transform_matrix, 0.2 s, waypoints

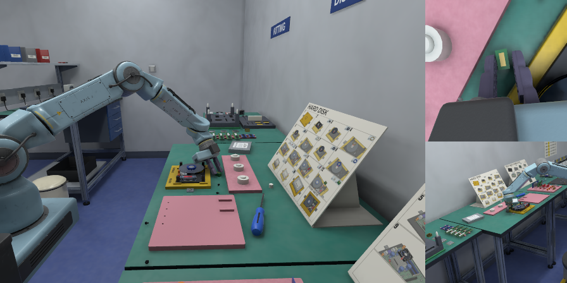R 381 -548 840, -50 -41 -77, -64 77 0, 19. Base. Camera -508 -496 1219, 96 -3 -29, -3 -100 0
matrix: -0.590 -0.637 -0.496 0.381 -0.488 0.771 -0.410 -0.548 0.643 0.000 -0.766 0.840; gripper: 0.019
base: 0.000 0.000 0.000

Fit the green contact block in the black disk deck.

matrix: -0.590 -0.637 -0.496 0.384 -0.488 0.771 -0.410 -0.546 0.643 0.000 -0.766 0.847
